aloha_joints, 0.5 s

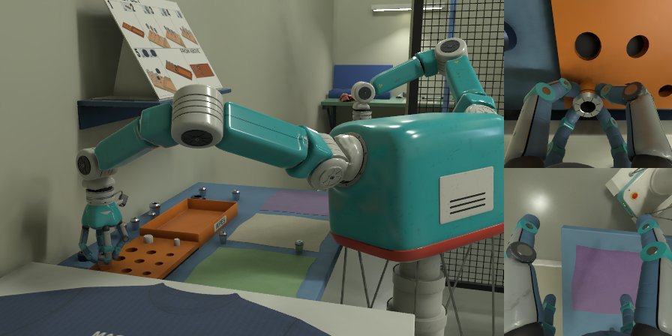R joints 131 62 -119 111 -58 65 146, 434 -213 142, 0 0 -100, 0 100 0, 126, tips 0 -73 123, 72 0 123, 0 72 123, -72 0 123. L joints 35 116 -63 86 -60 64 -117, 297 693 45, 0 0 -100, -10 -100 0, 26, tips 0 20 122, 21 0 122, 0 -20 122, -20 0 122. Torso joints 315. Base. Camera -801 1006 488, 82 -53 -22, -54 -84 -1
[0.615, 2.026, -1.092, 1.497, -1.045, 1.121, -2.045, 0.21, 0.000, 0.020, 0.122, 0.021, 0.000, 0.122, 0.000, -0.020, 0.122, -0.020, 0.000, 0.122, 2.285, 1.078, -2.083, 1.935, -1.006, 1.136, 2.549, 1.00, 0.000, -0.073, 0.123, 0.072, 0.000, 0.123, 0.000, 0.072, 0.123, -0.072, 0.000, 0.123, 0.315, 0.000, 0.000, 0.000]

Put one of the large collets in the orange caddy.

[0.607, 2.013, -1.098, 1.493, -1.050, 1.105, -2.044, 0.09, 0.000, 0.010, 0.118, 0.006, 0.003, 0.115, 0.000, -0.008, 0.117, -0.007, 0.003, 0.116, 2.285, 1.076, -2.082, 1.933, -1.005, 1.136, 2.549, 1.00, 0.000, -0.073, 0.123, 0.072, 0.000, 0.123, 0.000, 0.072, 0.123, -0.072, 0.000, 0.123, 0.315, 0.000, 0.000, 0.000]
